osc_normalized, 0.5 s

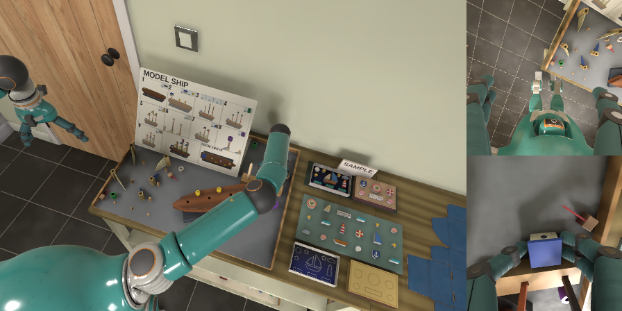R 474 -643 832, -15 -6 -99, -38 -92 11, 42, tips 0 -30 145, 12 28 147, -12 29 146. L 438 45 1148, 0 0 -100, 0 -100 0, 126, tips 0 75 145, 12 -74 147, -12 -74 147. Base. Camera -85 -364 1839, 55 -11 -83, -7 -99 8

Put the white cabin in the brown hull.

[0.000, 0.000, 0.000, 0.000, 0.000, 0.000, 0.55, 0.000, 0.022, 0.001, 0.000, -0.037, 0.000, 0.000, -0.037, 0.000, 0.000, 0.000, 0.000, 0.000, 0.000, 0.000, -1.00, 0.000, 0.000, 0.000, 0.000, 0.000, 0.000, 0.000, 0.000, 0.000, 0.000, 0.000, 0.000]
